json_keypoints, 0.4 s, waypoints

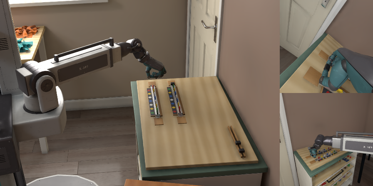R 643 186 840, 1 2 -100, 97 -24 0, 3, tips 18 31 103, 18 63 105, 7 34 80, -8 30 73, -18 31 65. Base. Camera 72 -1527 1793, 23 84 -50, 96 -29 -3
{"arm": {"points": [642.4, 184.1, 959.6, 631.9, 188.8, 839.6, 654.4, 183.2, 839.6], "thumb": [17.8, 30.6, 103.4], "index": [18.1, 63.1, 105.0], "middle": [6.9, 34.2, 80.4], "ring": [-8.0, 29.8, 72.8], "little": [-17.7, 30.9, 65.2]}, "base": [0.0, 0.0, 0.000]}

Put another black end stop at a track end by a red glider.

{"arm": {"points": [642.3, 183.5, 959.8, 633.3, 187.8, 839.8, 652.7, 183.0, 839.8], "thumb": [17.8, 32.5, 103.4], "index": [18.6, 59.8, 103.4], "middle": [6.9, 34.0, 80.3], "ring": [-8.0, 29.9, 71.3], "little": [-17.4, 31.5, 66.2]}, "base": [-23.7, -14.4, 0.000]}
